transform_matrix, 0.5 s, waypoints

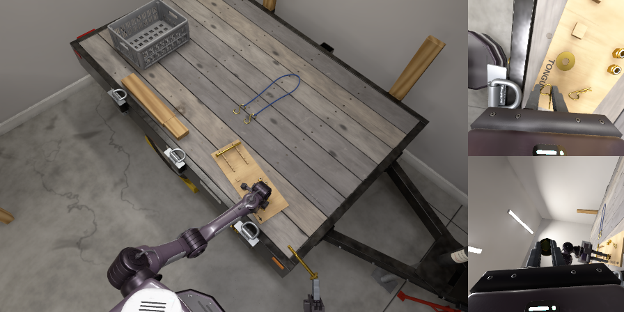R 546 -209 982, 59 67 46, 41 25 -88, 18. L 648 182 786, 1 0 -100, 99 14 1, 23. Base. Camera 170 -89 2246, 35 33 -88, 74 -68 4
right matrix: 0.701 0.406 0.586 0.546 -0.702 0.252 0.666 -0.209 0.123 -0.878 0.462 0.982; gripper: 0.018
left matrix: -0.145 0.989 0.006 0.648 0.989 0.145 0.000 0.182 -0.001 0.006 -1.000 0.786; gripper: 0.023
base: 0.000 0.000 0.000

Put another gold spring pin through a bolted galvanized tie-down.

right matrix: 0.701 0.407 0.586 0.546 -0.703 0.256 0.664 -0.209 0.121 -0.877 0.465 0.983; gripper: 0.000
left matrix: -0.146 0.989 0.005 0.648 0.989 0.146 0.000 0.182 -0.001 0.005 -1.000 0.793; gripper: 0.000
